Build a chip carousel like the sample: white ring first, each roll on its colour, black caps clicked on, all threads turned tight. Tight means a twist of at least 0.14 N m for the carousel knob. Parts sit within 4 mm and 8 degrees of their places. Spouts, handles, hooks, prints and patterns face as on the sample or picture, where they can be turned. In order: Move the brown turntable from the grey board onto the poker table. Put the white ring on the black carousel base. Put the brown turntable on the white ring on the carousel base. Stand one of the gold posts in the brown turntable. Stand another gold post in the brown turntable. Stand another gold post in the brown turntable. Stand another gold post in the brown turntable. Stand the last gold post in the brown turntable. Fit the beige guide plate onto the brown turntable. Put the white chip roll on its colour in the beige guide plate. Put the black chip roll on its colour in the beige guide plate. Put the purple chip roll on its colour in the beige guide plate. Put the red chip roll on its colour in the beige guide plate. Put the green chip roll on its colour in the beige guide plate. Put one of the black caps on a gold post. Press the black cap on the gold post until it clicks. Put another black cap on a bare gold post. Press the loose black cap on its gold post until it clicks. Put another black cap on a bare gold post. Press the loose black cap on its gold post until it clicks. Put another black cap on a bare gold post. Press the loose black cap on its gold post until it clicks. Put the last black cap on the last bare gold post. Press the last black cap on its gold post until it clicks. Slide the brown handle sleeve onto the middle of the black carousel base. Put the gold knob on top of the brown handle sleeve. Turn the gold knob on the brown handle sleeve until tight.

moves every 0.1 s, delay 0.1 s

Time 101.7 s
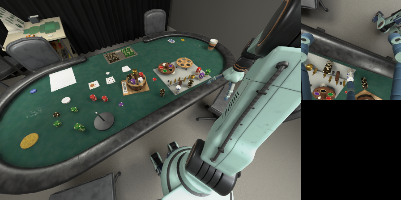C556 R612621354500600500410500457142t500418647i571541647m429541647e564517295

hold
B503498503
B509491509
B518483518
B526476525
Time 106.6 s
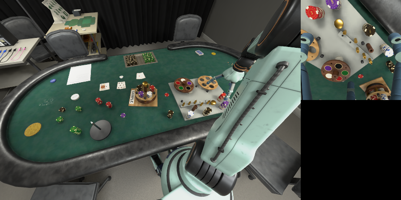C556 R612621354500600500410500457142t500418647i571541647m429541647e564517295

hold
hold
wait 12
R496503506t500503500i497498500m503498500
R491507512t500512500i490494500m510494500
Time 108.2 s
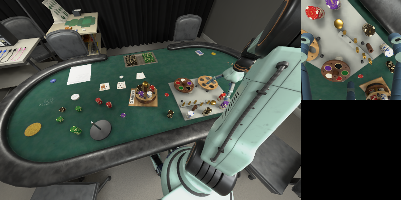C556 R612621354500600500410500457142t500418647i571541647m429541647e564517295

R489509516i490494500m510494500
R490508516t500510499i491495499m509495499
R490508515t500507499i491495499m509495499
R489509516t500506500i490495500m510495500
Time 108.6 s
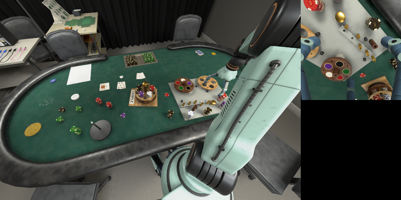C556 R607625361500600500410500457117t500433646i557533647m443533647e564520300

R489509516t500505500i489494500m511494500
R489508516t500506500i489494500m511494500
R490508515t500507500i490494500m510494500
R490508515t500508500i490494500m510494500
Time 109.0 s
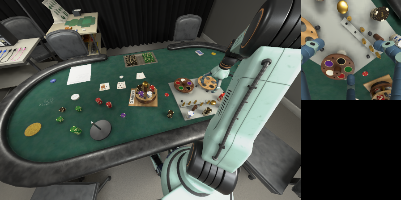C556 R603629368500600500410500457093t500440646i545526646m455526646e564523305

R489508515t500509500i490494500m510494500
R489509516t500509500i490494500m510494500
R490508516t500509500i490494500m510494500
R489508515500499500500t500511500i496497500m504497500
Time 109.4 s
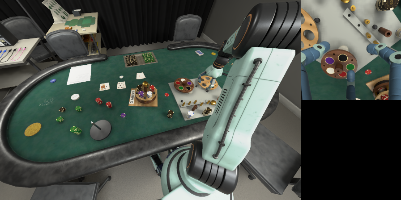C556 R598632375500600500410500457068t500451646i533519647m467519647e563526309

R489509515t500512500i496497500m504497500
R489509516t500512500
R490508516t500503500i494497499m507497499
R489508516t500512496i481489493m519489493
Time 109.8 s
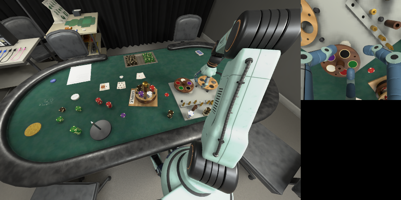C556 R594636382500600500410500456053t500464647i529516646m471516647e562530314

R489509515t500504499i495497499m505497499
R490508515t500514497i488493496m511493496
R490509515t500497502i510506503m490506503
R490508515
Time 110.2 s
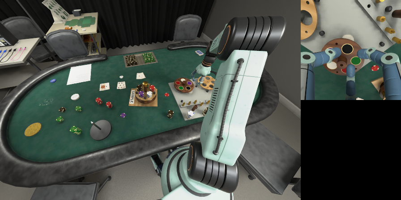C556 R589640388500600500410500456030t500474644i518510643m482510643e562534319

R489509516
R489508516
R489509516
R489508516
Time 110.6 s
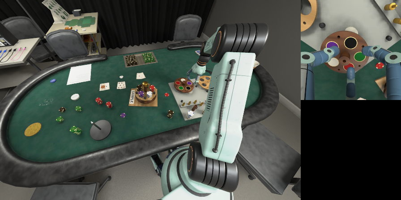C556 R584643396500600500410500456050t500467646i528516646m472516646e560540324

R490509515
R490509515
R489510515
R489511515
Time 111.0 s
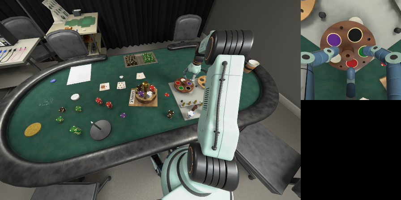C556 R580647402500600500410500456050t500467646i529516646m472516646e559545328

R491511513
R494510509
R497506505
hold
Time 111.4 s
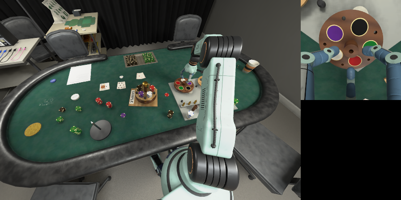C556 R577651406500600500410500456050t500467646i529516646m472516646e558550331

hold
hold
R499508499
R498517499
R498520500
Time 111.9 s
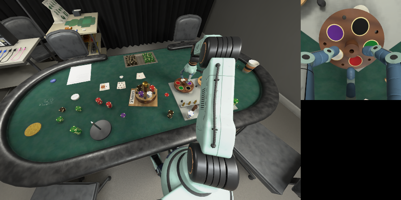C556 R577653406500600500410500456050t500467646i529516646m472516646e558551332

R499519500
R499516500
R499513500
R500507500
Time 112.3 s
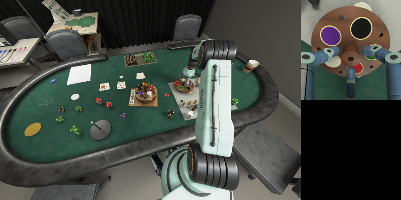C556 R576661406500600500410500456050t500467646i529516646m472516646e559555334

hold
R500500500
Rt500505500i496498500m504498500
Rt500511500i491495500m509495500
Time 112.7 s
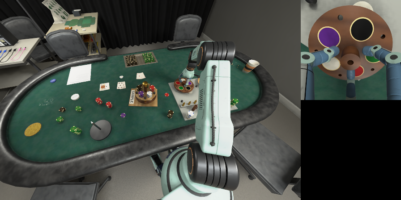C556 R576662406500600500410500456049t500468646i528516646m472516646e559555334

Rt500511500i491495500m509495500
hold
Rt500507497i491495496m509494496
Rt500518490i476486485m524486485
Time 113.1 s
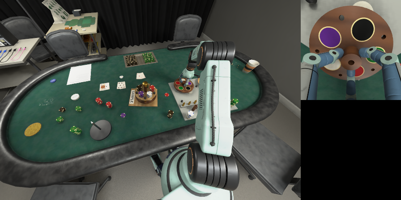C556 R576662406500600500410500456033t500476647i522513647m478513647e559555334

Rt500529482i465480473m535479473
Ri466480474m535480473
R500499500i467480475
R500494500m535481474
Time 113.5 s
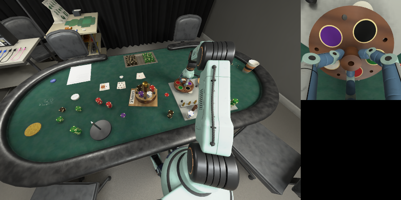C556 R576662406500600500410500456030t500478645i519512645m479511645e559555334

R500487500
R500481500
R500478500
R500479500
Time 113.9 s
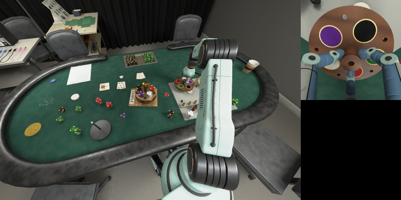C556 R576655406500600500410500456030t500478645i520512645m479512645e558551332

R500485500
R500492500
hold
hold
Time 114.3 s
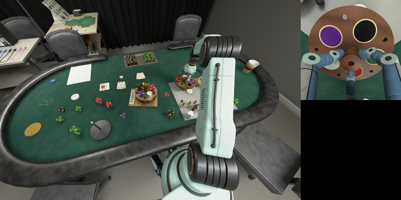C556 R576651406500600500410500456030t500478645i520512645m479512645e558550331

hold
R500488499
R498476498
R488470490500503500500
R477471481500506500500
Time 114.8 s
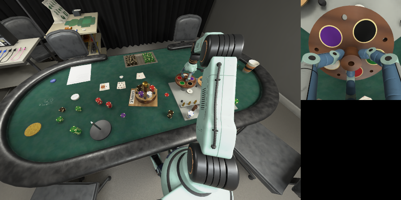C556 R575645405500600500410500457030t500478645i520512645m479512645e556544328

R469479474500511500500
R465489470500516500500t500526485i468479476m536482474
R464497469499519500500
R463499469499519500500
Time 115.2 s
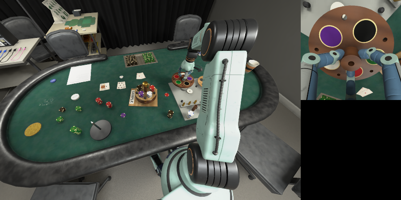C556 R562637394500600501403501475030t500478645i520512645m480512645e548532318

R463500470499519500500
R463499469500519500500
R463499469500519500500
R463499469500519500500
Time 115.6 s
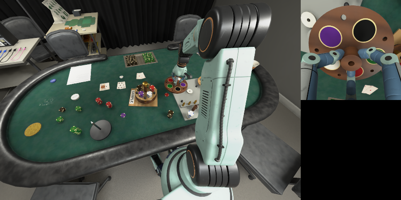C556 R546637381501600501400501503030t500478645i520512645m480512645e541524309

R464500470500518500500
R463500469499519501500
R464499470499519501500
R463499469500519500500
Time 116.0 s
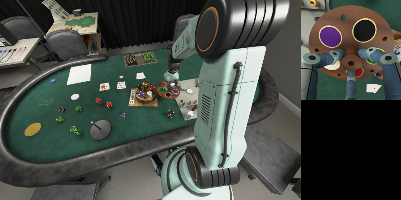C556 R530637367501600500405501531030t500478645i520512645m480512645e536519300

R463500469500518500500
R464500469500518501500
R464500470500519501500
R464499470500519500500
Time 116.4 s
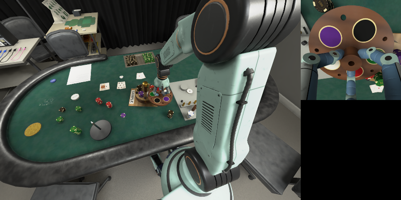C556 R514637354501600501417500556030t500478645i520512645m480512645e531516293

R463499469500519500500m535481473
R463500469500519501500
R464500469500519501500
R464500470499519500500
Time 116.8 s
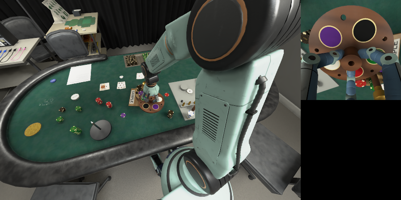C556 R498637341501600501436500577030t500478645i520512645m480512645e528514287

R464501470499518501500
R466504472500517501500
R473507477500514500500
R479510482500510500500
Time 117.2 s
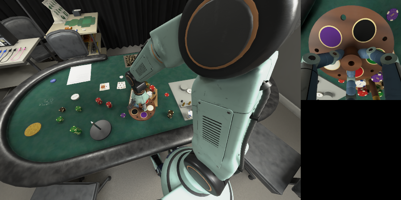C556 R483639328502600501458500591030t500478645i520512645m480512645e523514285

R485514487500505501500
R489517491
R494520495
R497522498
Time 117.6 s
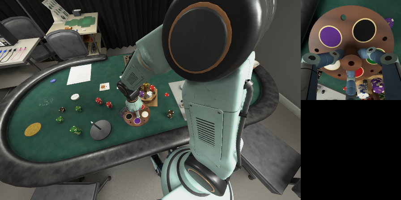C556 R477645323502600501464500593030t500478645i520512645m480512645e518517287

R499522499
R500522500
R501522500
R500521500
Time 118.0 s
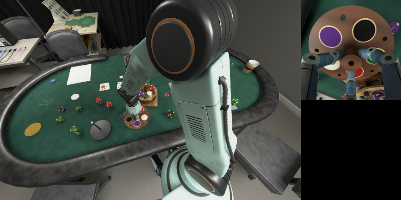C556 R476655323501600501464500593030t500478645i520512645m480512645e512522292

R500522500
R501522500
R501519500
R500515500
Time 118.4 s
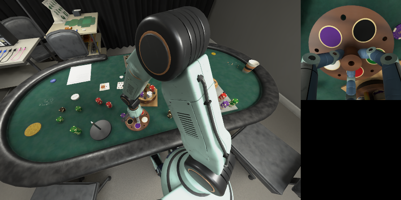C556 R477664323501600501464500593030t500478645i520512645m480512645e509526296

R500512500
R500511500
R500509500
R500508500
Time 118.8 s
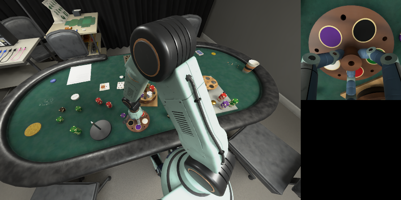C556 R477670323501600501464500593030t500478645i520512645m480512645e505530300

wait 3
Rt500514494i482489491m519489490
Rt500501500i499500500m501500500
Rt500498500i502501500m498501500
Rt500496500i503502500m497502500
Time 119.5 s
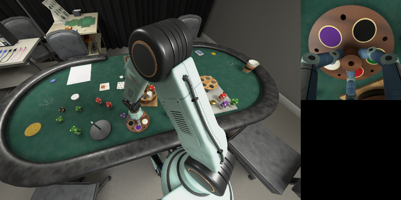C556 R476671323501600501464499593031t500477645i521512645m479512645e505530300

Rt500496500i503501500m497502500
R500501500t500497500i502501500m498501500
Rt500498500m498501500
Rt500497501i502501501m498501501
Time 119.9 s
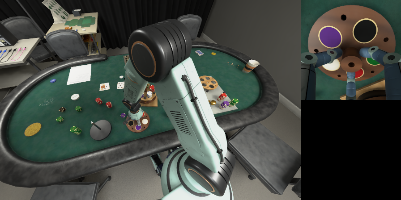C556 R477672323501600501464500593040t500472645i525514645m476515645e504531300

R500493500t500497501i503502501m497501501
R500483500t500497501
R503471502t500491501i508505501m492504501
R508461505
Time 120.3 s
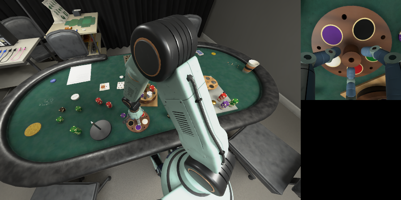C556 R477665323501600501464499593048t500468646i528516646m472516646e508526297

R519462512t500493500
R533474521
R542487527
R545495529
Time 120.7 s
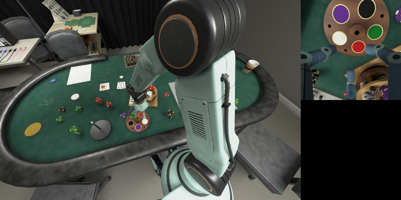C556 R490653331501600501464499593061t500461647i533519647m467519647e520519293

R546499528
R546500528500499500500
R545501529
R546501529
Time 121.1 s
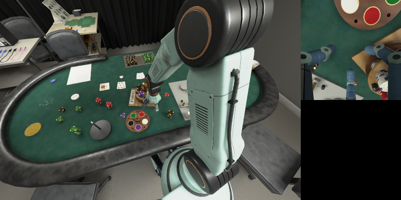C556 R510653343500600500463500593061t500461646i533519647m467519647e528519298

R546500529
R545500528500499499500
R546500529
R546501529
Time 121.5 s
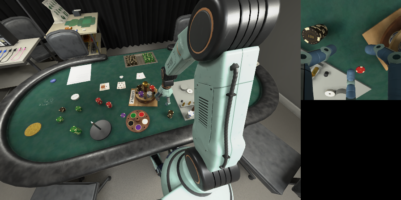C556 R530652356500600500462500593062t500461646i533520647m467519647e535521304

R546501529
R545500528
R545500528
R546500528500499500500
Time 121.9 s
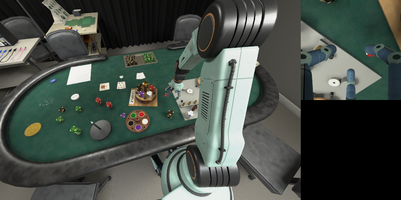C556 R550653368500600500462500593062t500461646i533520647m467519647e543526311

R546500528
R545500529
R545501529
R546502528
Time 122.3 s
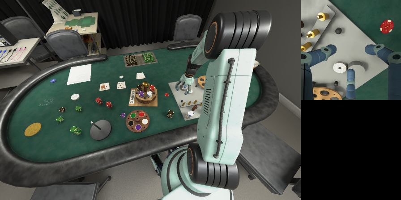C556 R569653380500600500461500592062t500461646i533520647m467519647e553533318

R543505526
R536509522
R527516518
R518522512
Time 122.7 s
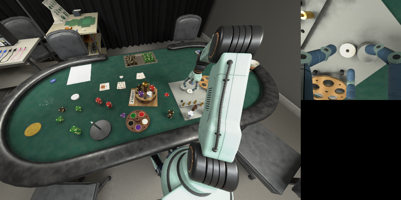C556 R584655389500600500461500592062t500461646i533520647m467519647e560540324

R510523507
R504519502
R501512500
R500505500
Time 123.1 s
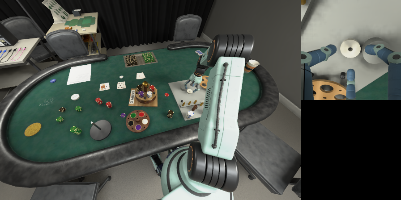C556 R588665392500600500461500592062t500461646i533520647m467519647e564548329

R499501500500499500500
hold
R500500500
R500504500
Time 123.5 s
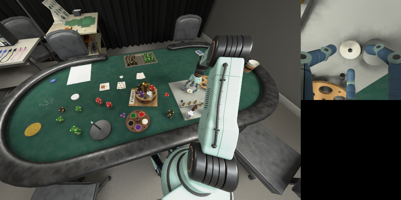C556 R588665392500600500461500592062t500461646i533520647m467519647e564548329

R501510499
R501514499
R501515500
R500514500
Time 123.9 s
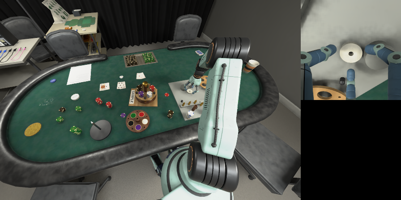C556 R589670392500600500461500592061t500461646i534518647m467519647e565551331

R500512501
R500507501i500503500
hold
R500502501i499505500
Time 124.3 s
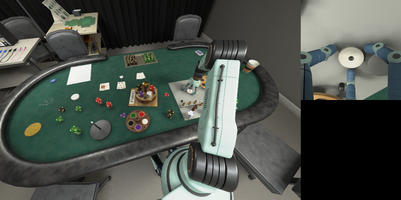C556 R589673392500600500460500592061t500461646i534517646m467519647e565553332

Rt500506500i495501500m505497500
Rt500510500i495500500
Rt500505500
Rt500505500i495500500m505497500
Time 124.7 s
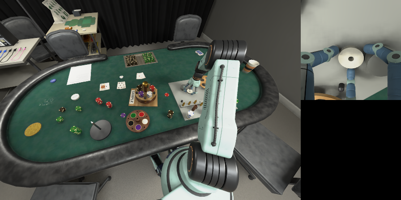C556 R588673392500600500460500592052t500468647i533516646m471517647e565553332

Ri495500500
hold
Ri494500500
hold
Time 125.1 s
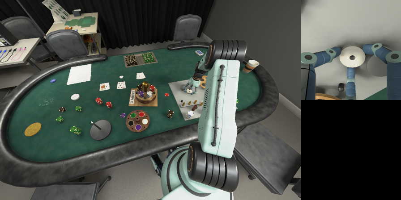C556 R588673392500600500460500592048t500470647i532515647m474515647e565553332

Ri497502500
Rt500511496i485495495m515491494
R501500501t500520492i473488489m526485487
R501495501t500521491i471487487m527484485
R501488501t500517493i475489490m522486488
R500481500t500515494i478491492m519488490
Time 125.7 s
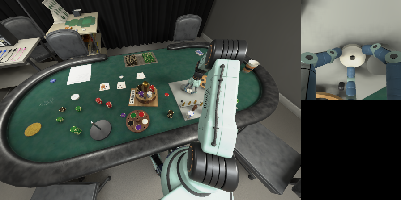C556 R588671392500600500460500592043t500473646i530514646m476514646e565552331

R500478500t500513496i481492494m517490492
R500481500t500512496i483492495m516491493
R500485500t500511496i485493495m515492493
R500492500t500510496i486493495m514493494
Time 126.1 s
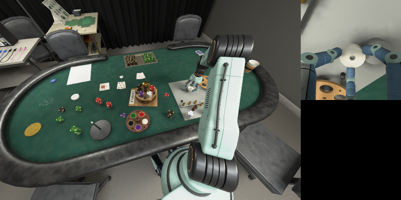C556 R588663392500600500461500592043t500473646i530515646m476514646e564547328

Rt500508497i488494496m513493495
Rm512493495
hold
R500498499
R498489499m513493495
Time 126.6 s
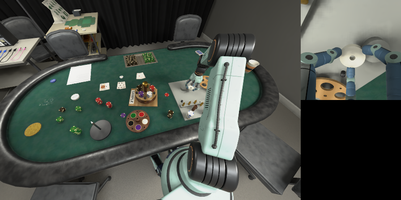C556 R588662392500600500461500592044t500472646i530515646m475514646e564546328

R493479497
R481474491500497500500
R468473485500493500500
R458479480500489500500
